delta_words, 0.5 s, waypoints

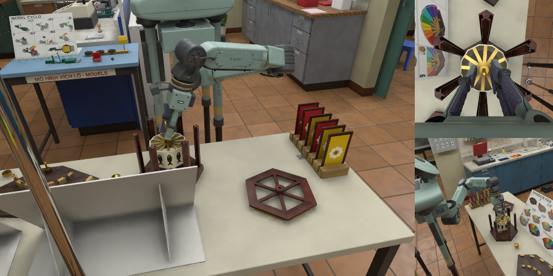R -135 470 772, -33 94 -8, -23 0 97, 28. Base. Camera 644, -2 54 84, 100 3 0

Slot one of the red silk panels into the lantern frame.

R right 31 up 98 away 9 tipaway 1 tipright 3 close 6
